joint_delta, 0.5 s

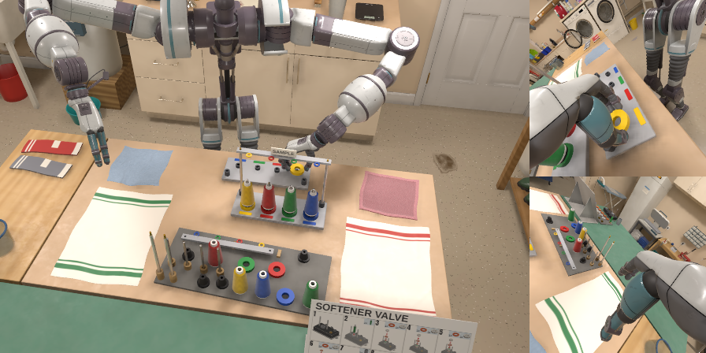R joints 30 108 -19 124 94 -44 17, 522 -447 337, 0 0 -100, 96 26 0, 119, tips 21 -14 152, 30 130 154, 6 130 155. L joints 94 74 -110 125 109 -51 -70, 392 244 62, 0 1 -100, 28 96 0, 49, tips 22 -21 153, 33 -89 154, 9 -92 154. Torso joints 549. Base. Camera 1786 -71 1372, -71 9 -69, 12 99 1

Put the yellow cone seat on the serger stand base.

R500500499500500500500500t500500500 L495507497505493510494485t501490498i499504500m500506499 B500500500
